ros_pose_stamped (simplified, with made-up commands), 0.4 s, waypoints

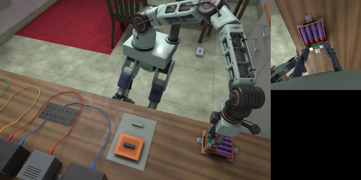R 393 499 900, 0 0 -100, 98 21 0, 57. Base. Camera 807 365 1582, -55 -30 -78, -48 88 1
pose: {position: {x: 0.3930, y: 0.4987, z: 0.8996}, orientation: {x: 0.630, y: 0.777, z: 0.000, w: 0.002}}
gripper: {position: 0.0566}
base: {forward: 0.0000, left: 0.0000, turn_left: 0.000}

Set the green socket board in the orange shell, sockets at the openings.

pose: {position: {x: 0.3931, y: 0.4979, z: 0.8901}, orientation: {x: 0.630, y: 0.777, z: 0.000, w: 0.001}}
gripper: {position: 0.0478}
base: {forward: 0.0000, left: -0.0001, turn_left: 0.000}
